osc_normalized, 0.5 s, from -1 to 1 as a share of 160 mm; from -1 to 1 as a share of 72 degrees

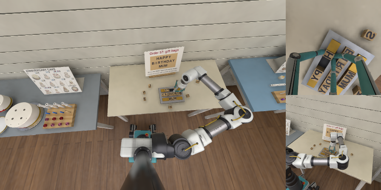R 507 -322 31, 5 1 -100, -99 -10 -5, 21, tips 0 -36 200, 6 4 200, -6 4 200. Base. Camera 114 -9 921, 36 1 -93, 1 -100 -1

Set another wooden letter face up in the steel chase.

[0.000, 0.000, 0.000, 0.000, 0.000, 0.000, 0.66, 0.000, -0.043, 0.008, 0.038, 0.034, 0.003, -0.040, 0.036, 0.003, 0.000, 0.000, 0.000]
